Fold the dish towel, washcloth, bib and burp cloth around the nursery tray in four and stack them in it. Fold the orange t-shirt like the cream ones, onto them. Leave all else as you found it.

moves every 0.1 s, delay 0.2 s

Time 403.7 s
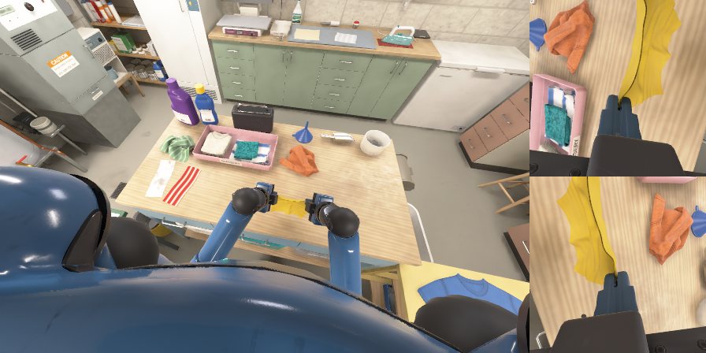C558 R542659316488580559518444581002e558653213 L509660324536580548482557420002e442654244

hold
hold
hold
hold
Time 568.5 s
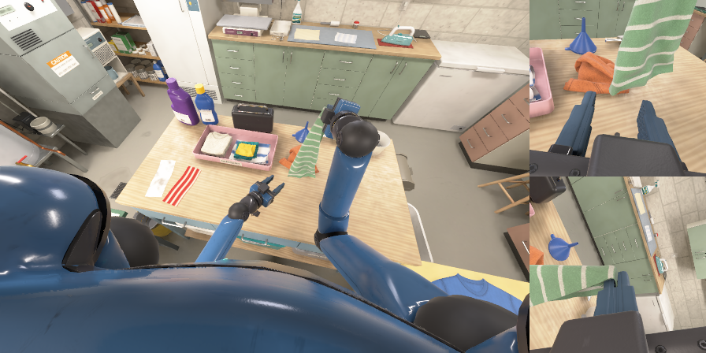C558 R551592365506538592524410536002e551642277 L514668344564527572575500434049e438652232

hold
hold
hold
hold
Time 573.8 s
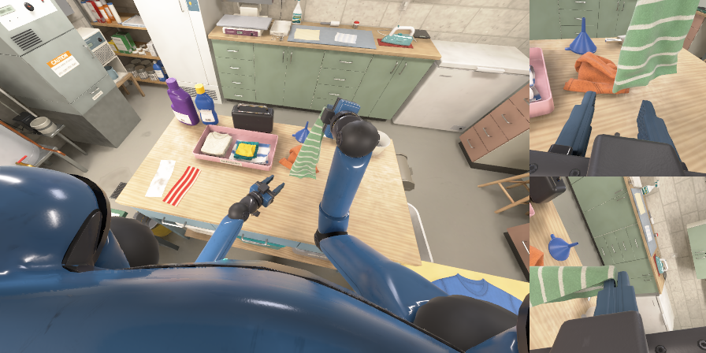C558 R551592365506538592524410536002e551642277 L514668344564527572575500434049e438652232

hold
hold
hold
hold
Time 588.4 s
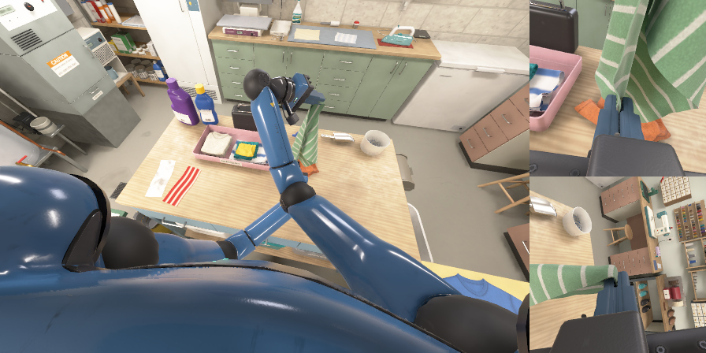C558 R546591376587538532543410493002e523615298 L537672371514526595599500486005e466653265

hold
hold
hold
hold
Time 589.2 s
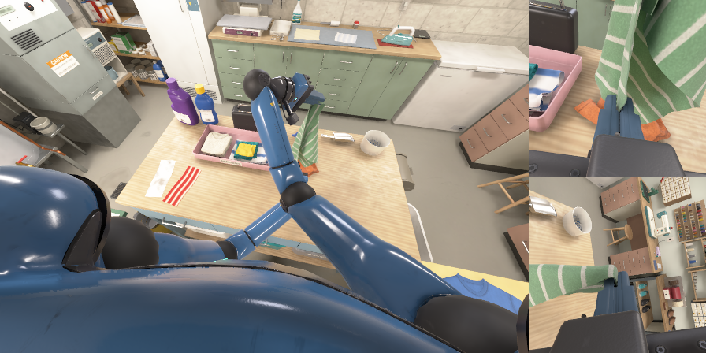C558 R546591376587538532543410493002e523615298 L537673371514526595599500486005e466653265

hold
hold
hold
hold
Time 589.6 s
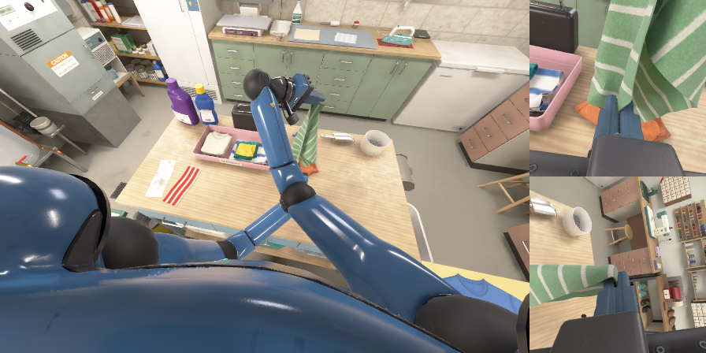C558 R546591376587538532543410493002e523615298 L537673371514526595599500486005e466653265

hold
hold
hold
hold
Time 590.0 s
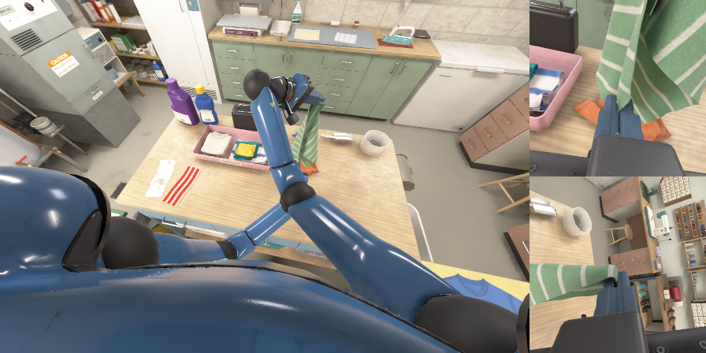C558 R546591376587538532543410493002e523615298 L537673371514526595599500486005e466653265

hold
hold
hold
R503502498499499500500 L495499498499502503500
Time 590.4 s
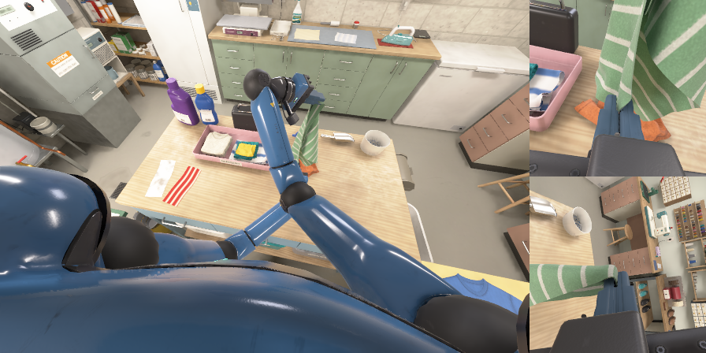C558 R546591376587538532543410493002e523615298 L537673371514526595599500486005e466653265

R507504497498497501500 L490497497499504505500
R509506496498495501500 L488495496499505506500
R509506495498495501500 L487494496498505507500
R510508494497495502500 L486494495498506508500
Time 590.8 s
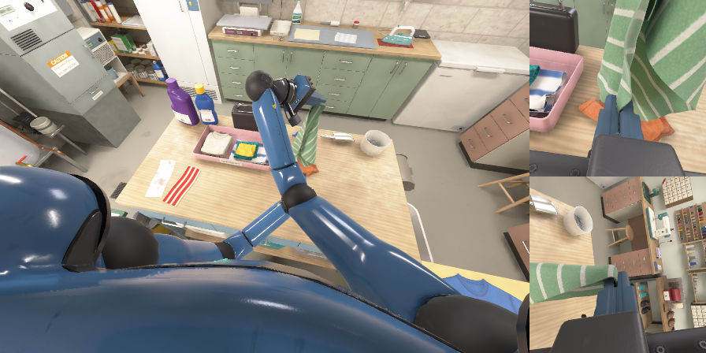C558 R548593375585540535544410497002e525618297 L534672370517529594598507481005e463654263

R510509494497495502500 L485495495498506509500
R510509493497494502500 L483495495498506510500
R511510492496494502500 L483494494498507510500
R511511491496493502500 L482494494497508510500
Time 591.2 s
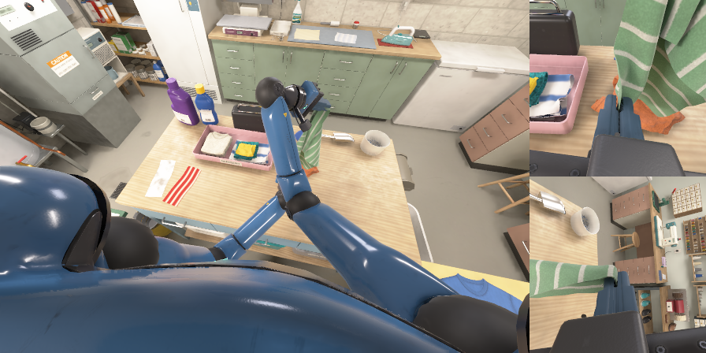C558 R552596373581544540546411504002e529624293 L528670368520534592595517473005e457655259

R511511491496493502500 L482493493497508511500
R510512490496493502500 L482493492497508512500
R510513489495492502500 L482493493497508512500
R510514488495492502500 L482493493497509512500
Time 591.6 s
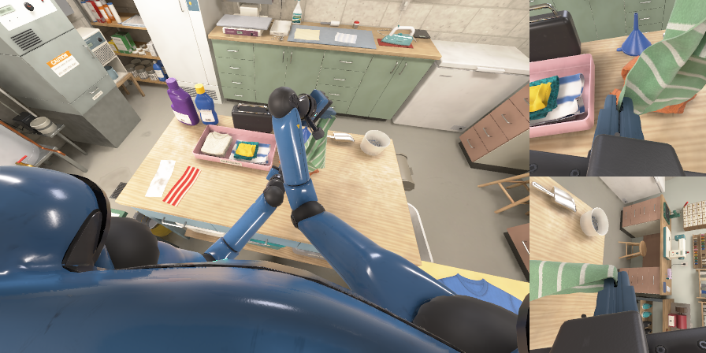C558 R557601369575549545548413515002e534630289 L520667365525542587587531460005e452655254

R509515487496492502500 L482493492497509512500
R508515487495492502500 L482494491497509512500
R507515487495492503500 L483493490497509513500
R507516486495492503500 L484493490497509513500
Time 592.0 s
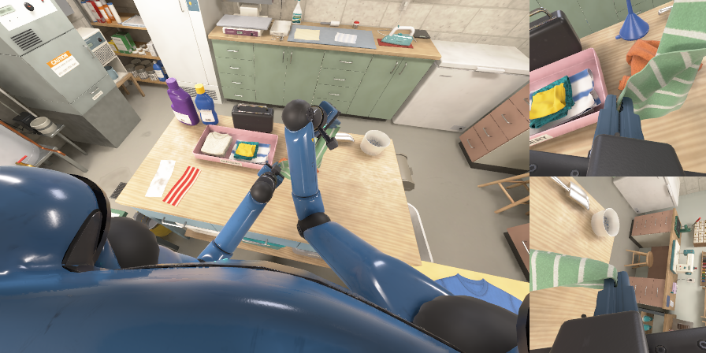C558 R561608363567554551547416527002e539637283 L512664361529551581573543447005e449655251

R506517486495491502500 L485493490497510513500
R505517485494490503500 L485492490497509512500
R504518484494489503500 L484492490497508512500
R503518483494489503500 L485493490497509512500
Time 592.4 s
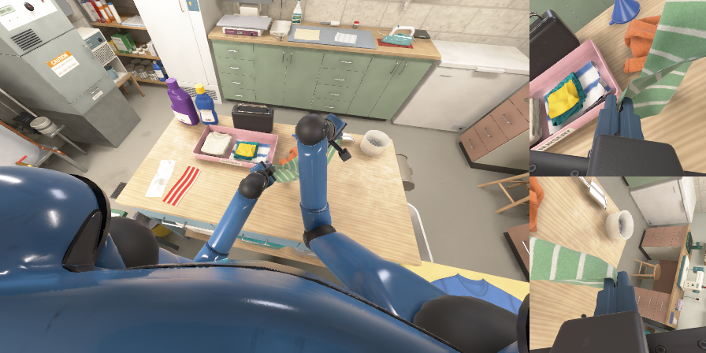C558 R565616356556562555546421542002e544642276 L504660356529561574553554434005e448655250

R503518481494490503500 L486493490497509512500
R502518480494490503500 L486493489497508511500
R501519480494490503500 L486493489497507511500
R501519480494490503500 L487493490497508511500
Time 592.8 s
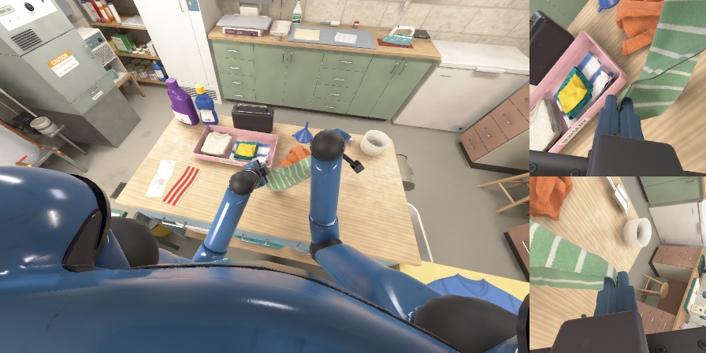C558 R566623349545568557542427554002e549647267 L498658352527569568535558427005e449655250

R501519479494490503500 L487493490497508511500
R500518479494491503500 L488493490497507511500
R499518479495491503500 L490494490498507510500
R499517479495491502500 L490494491498507509500
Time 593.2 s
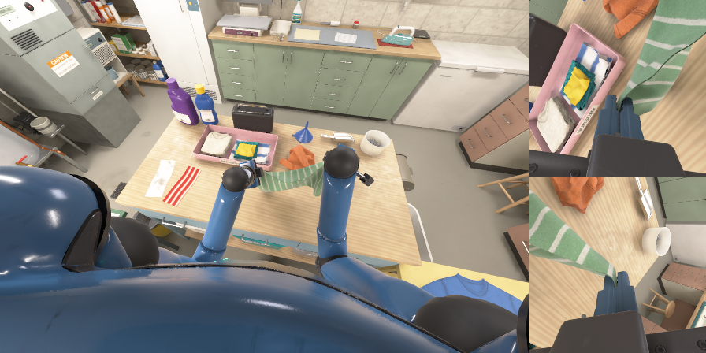C558 R566633339532576557535435568002e553651257 L491654347522576561514559421005e450655252

R498516479495491502500 L490494491497507509500
R498516480495492502500 L491494491497506509500
R498516481496493502500 L492495492498505509500
R498515483496493502500 L493495492498505508500
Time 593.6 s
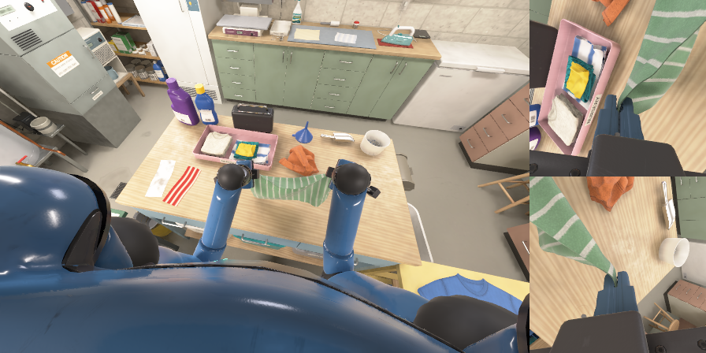C558 R565640330521581555527441576002e555654246 L487651343517581555497557418005e451655255

R498513484496494502500 L494495492498505507500
R498512485496494502500 L495496494498505506500
R497510486497495502500 L496496495499504505500
R498506492 L497498497499502503500
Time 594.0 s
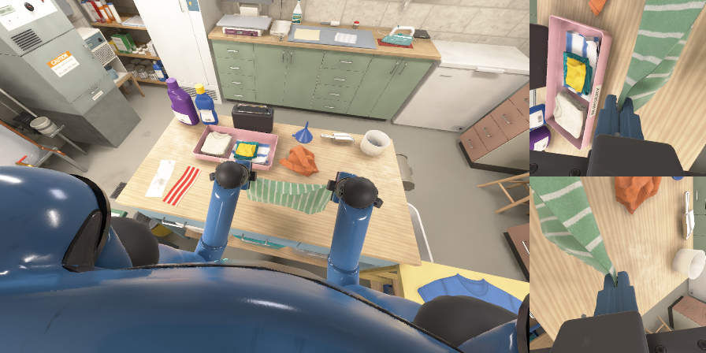C558 R564646323515584552522446581002e556655237 L484650340513584553486554417005e452655257

hold
R500500500 L500500500500500500500
hold
hold
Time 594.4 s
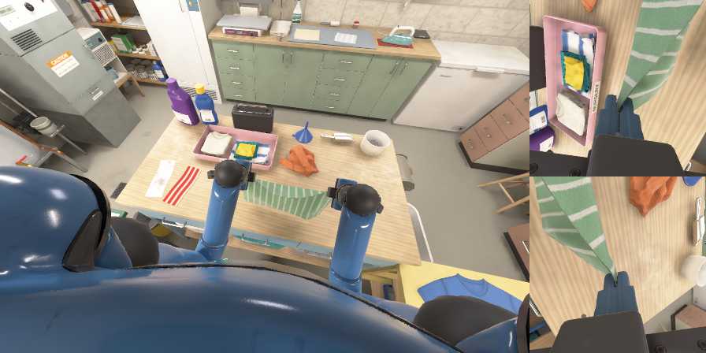C558 R564648320512585551520448583002e556655234 L484649339511585551481552417005e452655257

hold
hold
hold
hold
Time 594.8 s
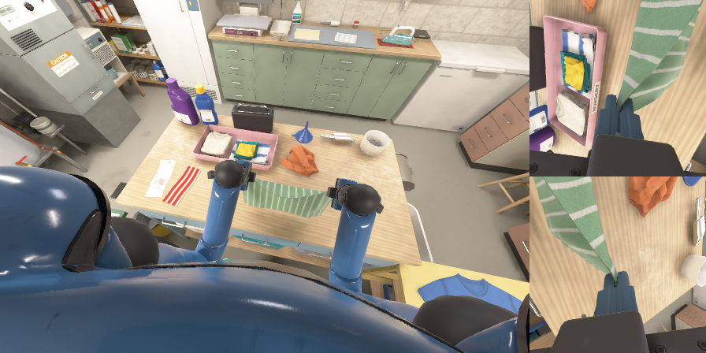C558 R564648320512585551520448583002e556655234 L484649339511585551481552417005e452655257

hold
hold
hold
hold
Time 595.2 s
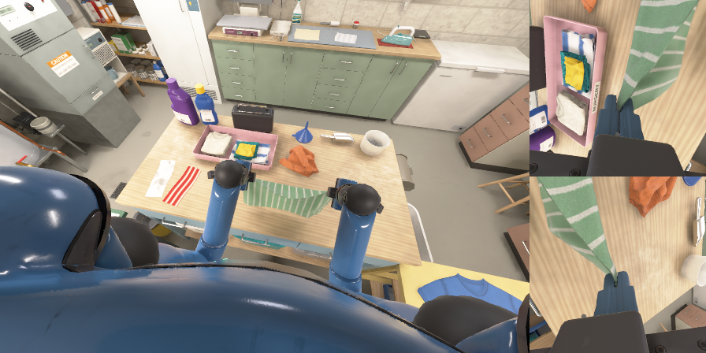C558 R564648320512585551520448583002e556655234 L484649339511585551481552417005e452655257

hold
hold
hold
hold
